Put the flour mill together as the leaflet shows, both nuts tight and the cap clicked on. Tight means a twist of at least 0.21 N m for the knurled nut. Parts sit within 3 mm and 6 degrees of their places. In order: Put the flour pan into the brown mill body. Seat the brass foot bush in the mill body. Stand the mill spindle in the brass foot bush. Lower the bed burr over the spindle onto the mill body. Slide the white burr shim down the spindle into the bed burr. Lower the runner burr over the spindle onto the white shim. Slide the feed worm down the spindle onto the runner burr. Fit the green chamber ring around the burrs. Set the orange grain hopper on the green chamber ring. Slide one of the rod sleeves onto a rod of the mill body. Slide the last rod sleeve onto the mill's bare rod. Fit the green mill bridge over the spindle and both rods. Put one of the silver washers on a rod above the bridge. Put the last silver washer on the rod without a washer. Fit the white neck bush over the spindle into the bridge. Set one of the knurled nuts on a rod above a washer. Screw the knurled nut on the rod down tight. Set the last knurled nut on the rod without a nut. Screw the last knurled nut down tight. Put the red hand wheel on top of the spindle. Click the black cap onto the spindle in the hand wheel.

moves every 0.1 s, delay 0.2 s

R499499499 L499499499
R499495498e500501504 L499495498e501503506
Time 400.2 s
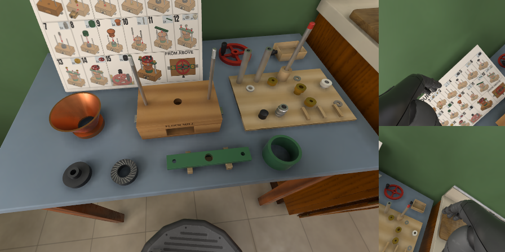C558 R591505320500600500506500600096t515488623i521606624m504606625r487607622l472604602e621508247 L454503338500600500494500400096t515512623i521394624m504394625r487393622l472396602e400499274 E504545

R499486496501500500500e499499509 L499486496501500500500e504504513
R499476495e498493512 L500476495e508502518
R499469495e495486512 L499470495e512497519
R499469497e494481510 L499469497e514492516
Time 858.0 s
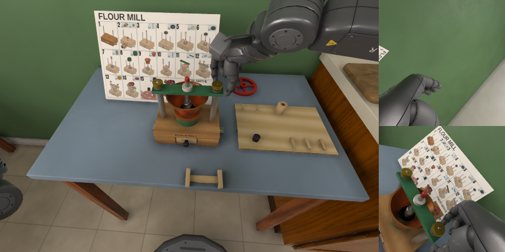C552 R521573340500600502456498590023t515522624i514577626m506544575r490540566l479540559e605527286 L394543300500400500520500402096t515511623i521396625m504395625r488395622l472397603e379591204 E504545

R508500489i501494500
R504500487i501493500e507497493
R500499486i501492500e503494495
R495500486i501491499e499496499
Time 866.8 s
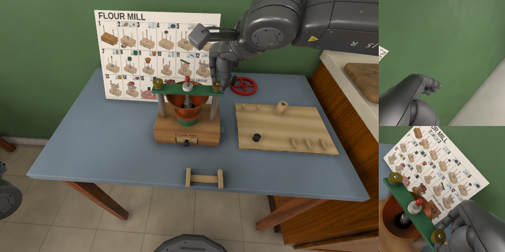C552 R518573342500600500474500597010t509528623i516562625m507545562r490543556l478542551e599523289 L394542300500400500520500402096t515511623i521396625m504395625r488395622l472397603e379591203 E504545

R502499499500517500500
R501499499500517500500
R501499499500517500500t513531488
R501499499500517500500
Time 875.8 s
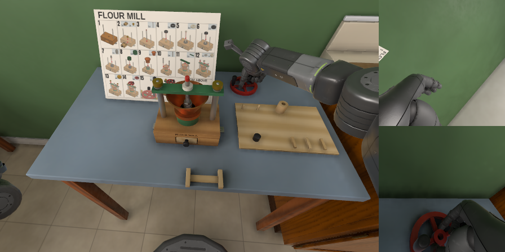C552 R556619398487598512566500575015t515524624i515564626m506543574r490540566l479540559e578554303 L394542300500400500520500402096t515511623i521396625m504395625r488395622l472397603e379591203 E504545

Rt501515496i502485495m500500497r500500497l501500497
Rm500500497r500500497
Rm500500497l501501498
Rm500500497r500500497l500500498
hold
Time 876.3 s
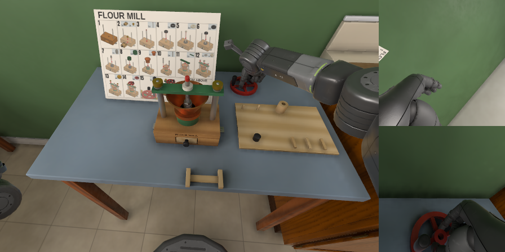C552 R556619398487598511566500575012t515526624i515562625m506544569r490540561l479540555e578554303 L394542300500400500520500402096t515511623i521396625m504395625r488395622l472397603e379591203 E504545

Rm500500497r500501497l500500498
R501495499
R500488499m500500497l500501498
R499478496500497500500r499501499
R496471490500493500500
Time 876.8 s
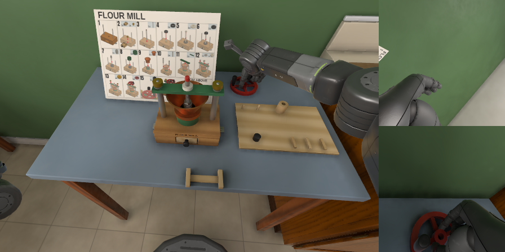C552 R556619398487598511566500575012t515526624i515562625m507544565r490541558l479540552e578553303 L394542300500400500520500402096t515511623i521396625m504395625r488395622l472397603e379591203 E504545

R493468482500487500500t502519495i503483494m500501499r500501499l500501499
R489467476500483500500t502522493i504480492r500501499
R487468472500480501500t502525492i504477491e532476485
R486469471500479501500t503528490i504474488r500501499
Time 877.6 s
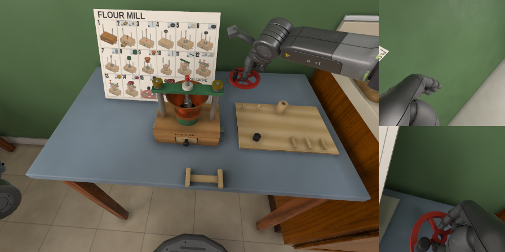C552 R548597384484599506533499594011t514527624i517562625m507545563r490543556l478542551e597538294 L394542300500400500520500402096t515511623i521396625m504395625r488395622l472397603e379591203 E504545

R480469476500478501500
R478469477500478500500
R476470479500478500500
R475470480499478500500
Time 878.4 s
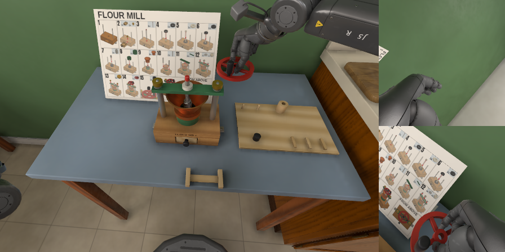C552 R531576367483599496478500598011t514528624i516562625m507545563r490543556l478542551e601532290 L394542300500400500520500402096t515511623i521396625m504395625r488395622l472397603e379591203 E504545

R472470482500478500500
R472471483500479500500
R473474482499481500500
R472480480499484500500e487491505
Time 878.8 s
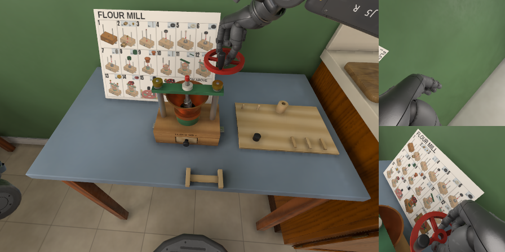C552 R520565360485599492451500587011t516528624i516562625m507545563r490543556l478542551e597530292 L394542300500400500520500402096t515511623i521396625m504395625r488395622l472397603e379591203 E504545

R472488478500488501500
R471498476
R472504474
R473507474
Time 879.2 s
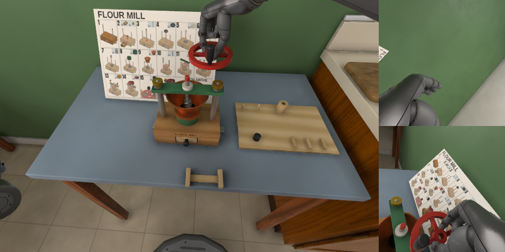C552 R510559353487599489435500576011t516528624i516562625m507545563r490543556l478542551e593527293 L394542300500400500520500402096t515511623i521396625m504395625r488395622l472397603e379591203 E504545

R477506479
R483505484499500500500
R490503490
R496501495
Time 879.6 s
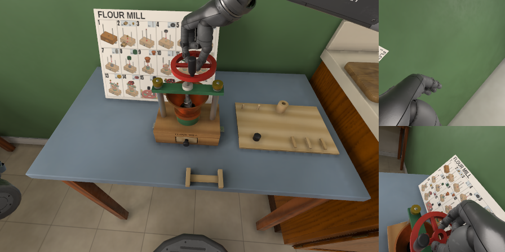C552 R501561345487599489435500576011t516528624i516562625m507545563r490543556l478542551e591526294 L394542300500400500520500402096t515511623i521396625m504395625r488395622l472397603e379591203 E504545

R500499498
hold
hold
R501499499
R501502499
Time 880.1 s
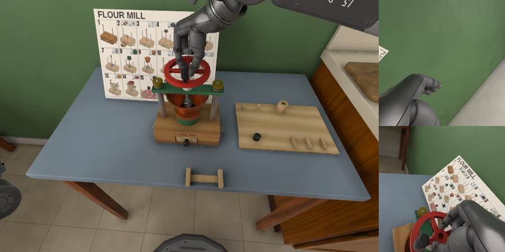C552 R498562342487598488435500576011t516528624i516562625m507545563r490543556l478542551e590526294 L394542300500400500520500402096t515511623i521396625m504395625r488395622l472397603e379591203 E504545

R501504499
R502505499
R501504499
R501504499
R501504499
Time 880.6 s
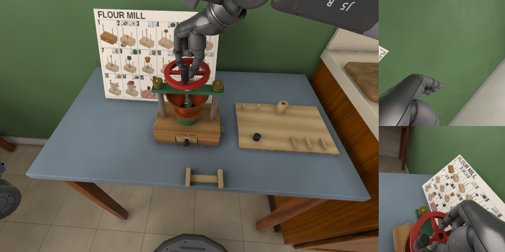C552 R498564342487598488435500576011t516528624i516562625m507545563r490543556l478542551e590527294 L394542300500400500520500402096t515511623i521396625m504395625r488395622l472397603e379591203 E504545

R501504499
R501504500
R501505500
R501505500
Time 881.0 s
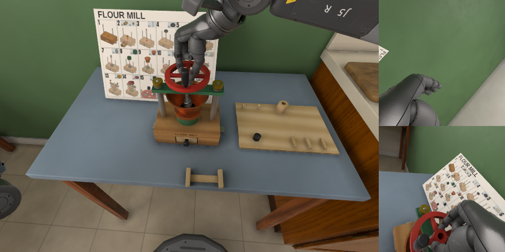C552 R498566342487598488435500576011t516528624i516562625m507545563r490543556l478542551e591527295 L394542300500400500520500402096t515511623i521396625m504395625r488395622l472397603e379591203 E504545

R501505499
R501505499t503532487
R501505499
R501505499
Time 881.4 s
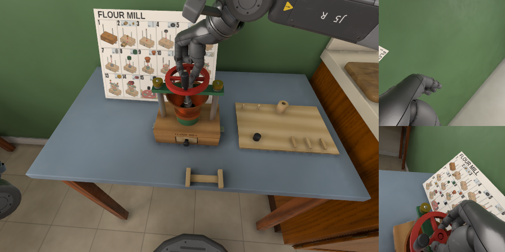C552 R498569342487598488435500576011t516528624i516562625m507545563r490543556l478542551e591529295 L394542300500400500520500402096t515511623i521396625m504395625r488395622l472397603e379591203 E504545

R501504499
R501503500
R501501500
hold
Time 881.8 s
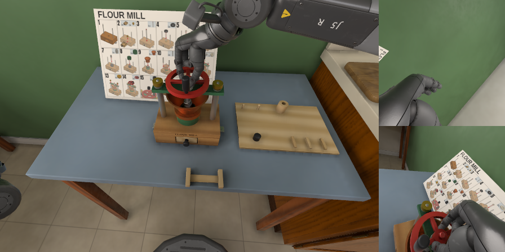C552 R498571342487598488435500576011t515528624i516562625m507545563r490543556l478542551e591529295 L394542300500400500520500402096t515511623i521396625m504395625r488395622l472397603e379591203 E504545

R501499499
hold
hold
Rt503524492i504476491
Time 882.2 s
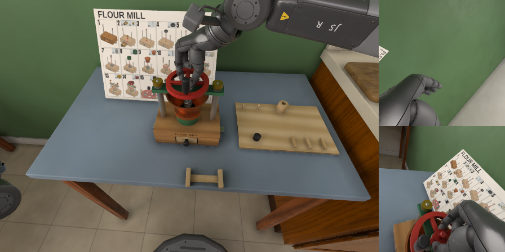C552 R498571342487598488435500576011t515528624i516562625m507545563r490543556l478542551e591530295 L394542300500400500520500402096t515511623i521396625m504395625r488395622l472397603e379591203 E504545

Rt501509498i501492498
Rt500499500i499500500
Rt500499500i499501500
Rt500499500i500501500
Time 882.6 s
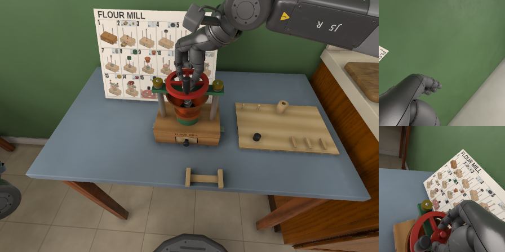C552 R498571342487598488435500576013t515526624i516564626m507545563r490543556l478542551e591530295 L394542300500400500520500402096t515511623i521396625m504395625r488395622l472397603e379591203 E504545

Rt500499500i500502500
Rt500495500i500505500m500500502r500499502l500499501
Rt501494500i500507500m500499505
Rt501497500m500500506r500500505l500499504
Rm500500506r500499504
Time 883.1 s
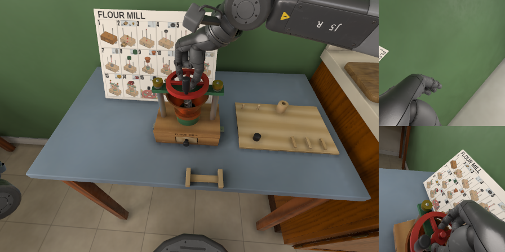C552 R498571342487598488435500576017t514524624i516567626m507545563r490542556l478541551e591530295 L394542300500400500520500402096t515511623i521396625m504395625r488395622l472397603e379591203 E504545

Rt500501500m500500505r500499507l501499506
Rm500499504
R501498500m500499503r500499503l501499504
R501492500r500500502
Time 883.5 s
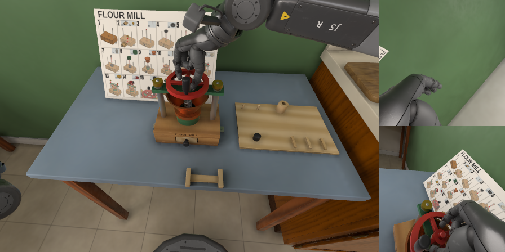C552 R498571342487598488435500576023t515521624i516572626m507544571r490541562l478540556e591530295 L394542300500400500520500402096t515511623i521396625m504395625r488395622l472397603e379591203 E504545

R501483499r500500501
R501473499
R500467498e494483497
R497466498e492481497
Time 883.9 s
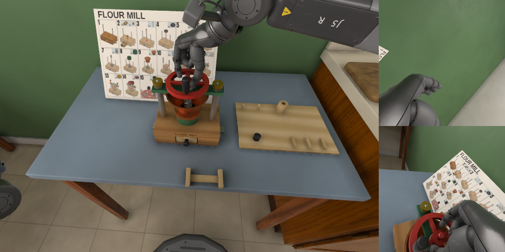C552 R498568342487598488435500576022t515521624i516573626m507543574r490540566l479539559e591528295 L394542300500400500520500402096t515511623i521396625m504395625r488395622l472397603e379591203 E504545

R492472495
R483483491
R476493487
R478505488
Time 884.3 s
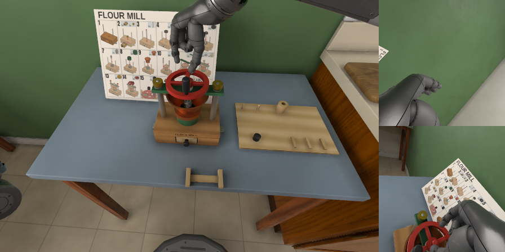C552 R496558342487598488435500576022t515521624i516573626m507543574r490540566l479539559e588523294 L394542300500400500520500402096t515511623i521396625m504395625r488395622l472397603e379591203 E504545

R486512492
R498515495
R507513496
R514508495
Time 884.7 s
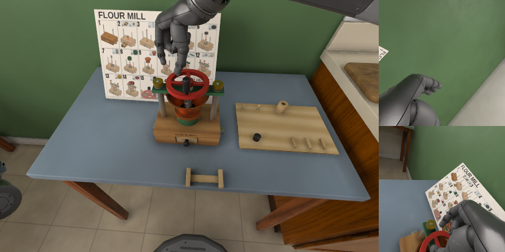C552 R489558338487598488435501576022t515521624i516573626m507543574r490540566l479539559e584521296 L394542300500400500520500402096t515511623i521396625m504395625r488395622l472397603e379591203 E504545

R519504495
R521500496
R522499499
R521499503
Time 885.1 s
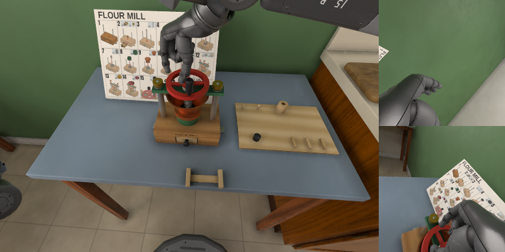C552 R493562336487598488435500576022t515521624i516573626m507543574r490540566l479539559e590524294 L394542300500400500520500402096t515511623i521396625m504395625r488395622l472397603e379591203 E504545

R520499507
R518500510
R516499512
R513499511
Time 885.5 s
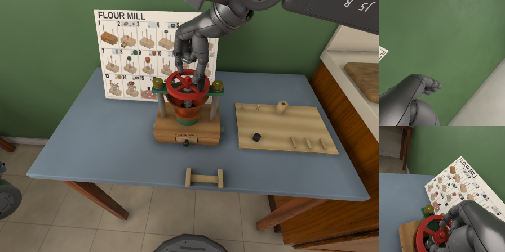C552 R500562337487598488435500576022t515521624i516573626m507543574r490540566l479539559e594525292 L394542300500400500520500402096t515511623i521396625m504395625r488395622l472397603e379591203 E504545

R509499509
R506499506
R504499506
R503499503
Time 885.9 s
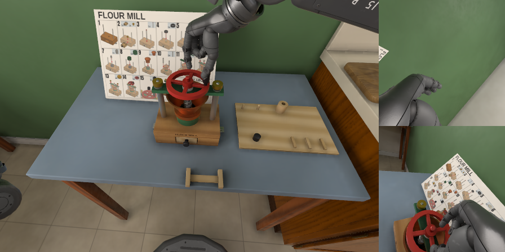C552 R505562342487598488435500576022t515521624i516573626m507543574r490540566l479539559e596527292 L394542300500400500520500402096t515511623i521396625m504395625r488395622l472397603e379591203 E504545

hold
hold
R501494496e499493498
R502489494
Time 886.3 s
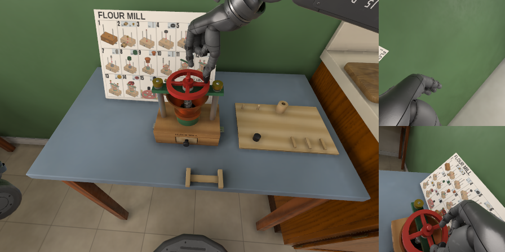C552 R505562343487598488435500576022t515521624i516573626m507543574r490540566l479539559e596527292 L394542300500400500520500402096t515511623i521396625m504395625r488395622l472397603e379591203 E504545

R507485496501501500500
R514488500501503499500
R528503506502506498500
R539519510502508497500
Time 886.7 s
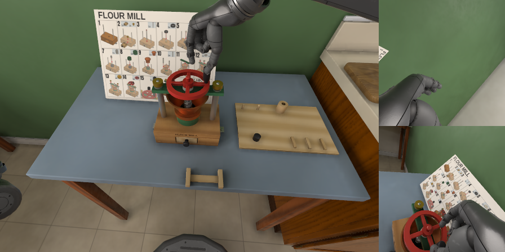C552 R507558342487599489436500577022t515521624i516573626m507543574r490540566l479539559e597525290 L394542300500400500520500402096t515511623i521396625m504395625r488395622l472397603e379591203 E504545

R546533510502509497500
R546535508502510497500
R544537502502510497500
R541537496502510496500e526511480
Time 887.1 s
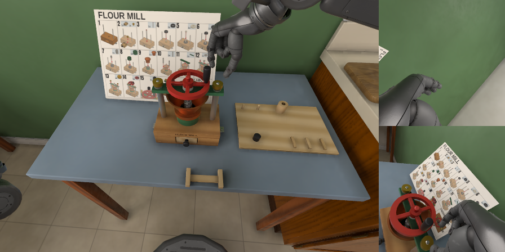C552 R522568345490599493445500584022t515521624i516573626m507543574r490540566l479539559e606529285 L394542300500400500520500402096t515511623i521396625m504395625r488395622l472397603e379591203 E504545

R539539488502510496500e526512478
R537540483502510496500e527512475
R535542478502510496500
R533542476502510496500
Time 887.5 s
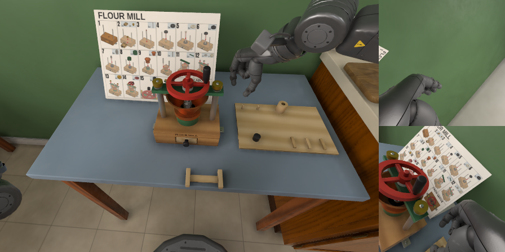C552 R537582342494600497457500590022t515521624i516573626m507543574r490540566l479539559e616534277 L394542300500400500520500402096t515511623i521396625m504395625r488395622l472397603e379591203 E504545

R532541475502510496500
R530539477501509497500
R523536482501507497500
R514532489500504498500
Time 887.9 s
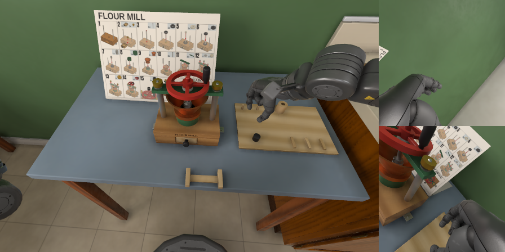C552 R549598334498600500469499595022t515521624i516573626m507543574r490540566l479539559e625541268 L394542300500400500520500402096t515511623i521396625m504395625r488395622l472397603e379591204 E504545

R506524495500502499500
R502517499
R501509500
R501504500
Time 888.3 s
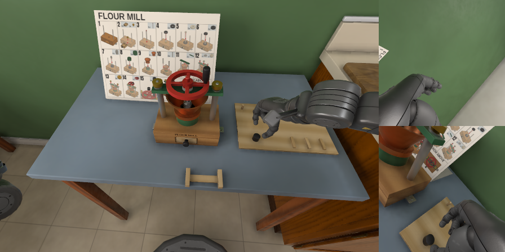C552 R553608331500600500472500596022t515521624i516573626m507543574r490540566l479539559e627546266 L394542300500400500520500402096t515511623i521396625m504395625r488395622l472397603e379591204 E504545

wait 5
R500500501
hold
R499500501
R500500501
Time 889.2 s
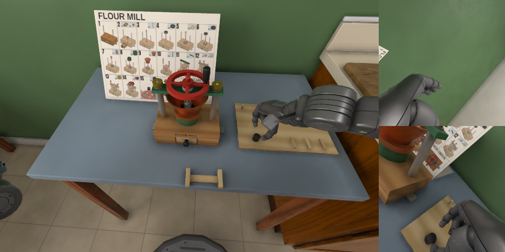C552 R553609331500600500472500596022t515521624i516573626m507543574r490540566l479539559e626546266 L394542300500400500520500402096t515511623i521396625m504395625r488395622l472397603e379591204 E504545

hold
hold
R500504500t500502500i500497499
R500508500t500506499i500492498m500500498r500500498l500500499
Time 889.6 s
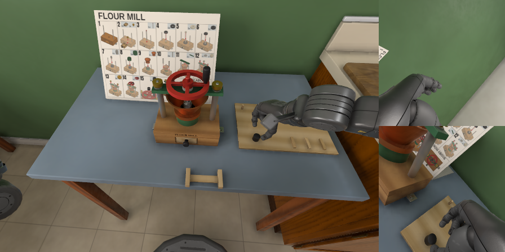C552 R553609331500600500472500596022t515521624i516573626m507543574r490540566l479539559e626546266 L394542300500400500520500402096t515511623i521396625m504395625r488395622l472397603e379591204 E504545

R500514499t500501500i500498500m499500500r499500500l500500501e498503503
R501515500i499502501r500500501l500500501
R501514500r500500501
R501511500
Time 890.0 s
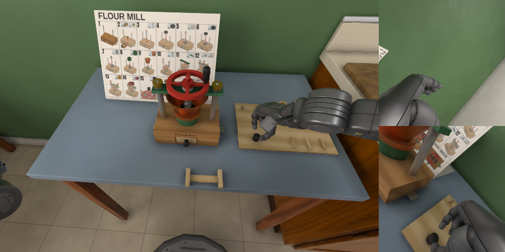C552 R553613331500600500472500596017t515524624i516569625m506543573r490540565l479539560e626547267 L394542300500400500520500402096t515511623i521396625m504395625r488395622l472397603e379591204 E504545

hold
hold
hold
Rt500503500i500496499
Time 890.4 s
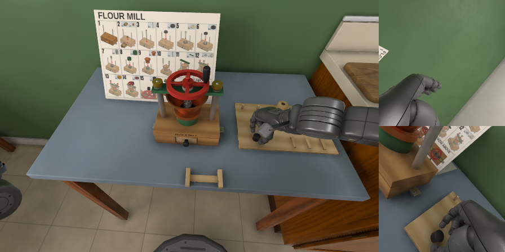C552 R553617331500600500472500596019t515523624i515571626m506543574r490540566l479539560e626549267 L394542300500400500520500402096t515511623i521396625m504395625r488395622l472397603e379591203 E504545

Rt500505500i500494499
Ri500495500
Rt500504500i500496500
Rt500503500i500496500
Rt500503500i500495500
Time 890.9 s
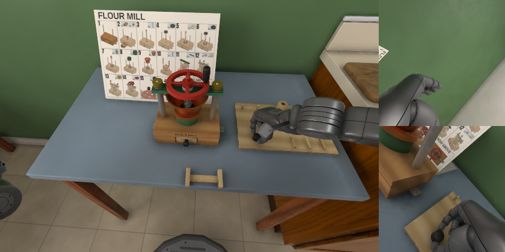C552 R553617331500600500472500596012t515528624i515566625m506543574r490540566l479539560e626549267 L394542300500400500520500402096t515511623i521396625m504395625r488395622l472397603e379591203 E504545

Rt500504500
Rt500505499i500495499l500500499
Rt501517495i503483494m501500498r500500498l500500498
Rt503528488i505472487m501500497r500500497l501500497
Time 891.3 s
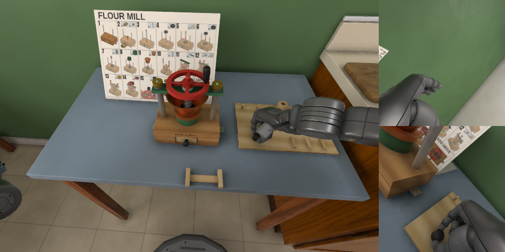C552 R553616331500600500472500596009t515530625i515563626m506543574r490540566l479539560e626549267 L394542300500400500520500402096t515511623i521396625m504395625r488395622l472397603e379591203 E504545

Rt504531486i506470485m500500497r500500497
Rt504532486i505469485m500500497r500500497l501501497
Rt505531487m500500497r500500497
Rm500500497r500500497l500500498
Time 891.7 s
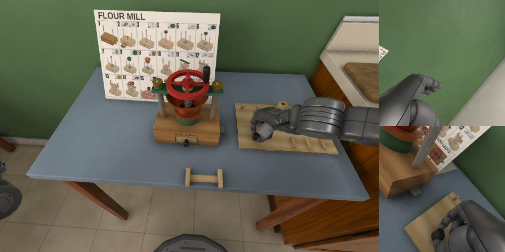C552 R553617331500600500472500596005t514532623i516561625m506543571r490540563l479539557e626549267 L394542300500400500520500402096t515511623i521396625m504395625r488395622l472397603e379591203 E504545

Rm500500497r500500497l500500498
hold
R500496500t506532486m500500497r500501497l500501498
R500489500
R497479500500501500500
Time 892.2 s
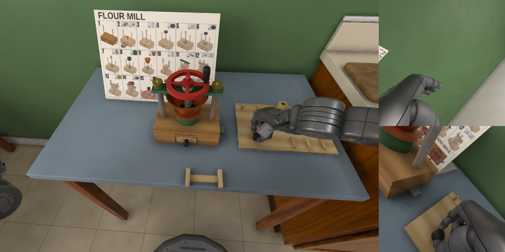C552 R553617331500600500472500596005t514532624i516561625m507543567r490540559l479540554e626549267 L394542300500400500520500402096t515511623i521396625m504395625r488395622l472397603e379591203 E504545

R491471499500502500500i506470486m500501498r499501499l500501498
R482465499500503500500
R475460499500504500500
R470459498500505500500m500501499r500501499e481476522
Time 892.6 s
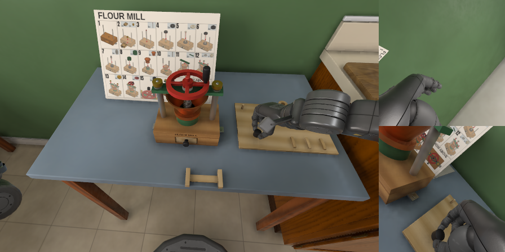C552 R551609331500600500474499597006t514532624i515561625m507544564r490542557l478541551e625545268 L394542300500400500520500402096t515511623i521396625m504395625r488395622l472397603e378591203 E504545

R469459497499506500500
R468458497499506500500
R469458498500506500500
R469458498500506500500
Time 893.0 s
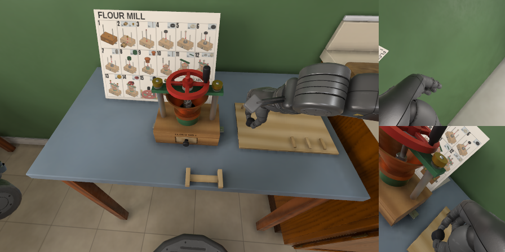C552 R540593330500600500480500598006t514532624i515561625m507545562r490542556l478541551e617536276 L394542300500400500520500402096t515511623i521396625m504395625r488395622l472397603e379591203 E504545

R469458498500506500500
R468458497500506500500
R469458497500506500500e466469514
R469459498500506500500e466468511
